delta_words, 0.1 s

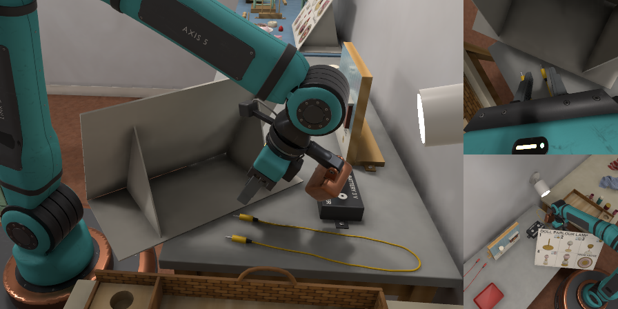R 32 438 559, -43 89 18, 37 -2 93, 34. Camera 515, 0 54 84, 100 0 0

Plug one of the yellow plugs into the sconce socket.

R right 1 down 5 away 2 tipnear 1 cw 1 tipleft 1
